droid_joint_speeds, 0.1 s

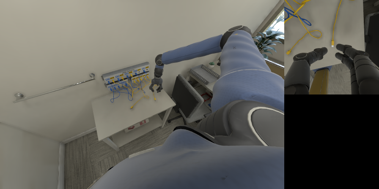R joints 94 60 -124 103 -61 -4 -119, 665 -479 152, -1 1 -100, -35 -94 -1, 24, tips 0 -24 177, 15 23 178, -15 23 178. Torso joints 900. Base. Head -27 51. Camera 124 -44 929, 56 -28 -78, -45 -89 0

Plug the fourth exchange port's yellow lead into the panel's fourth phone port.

[-0.27, -0.02, 0.08, -0.11, 0.13, -0.11, -0.30, 0.84, 0.000, 0.000, 0.000, 0.000, 0.000, 0.000, 0.000, 0.000, 0.000, -0.010, 0.000, 0.000, 0.00, 0.00, 0.00]
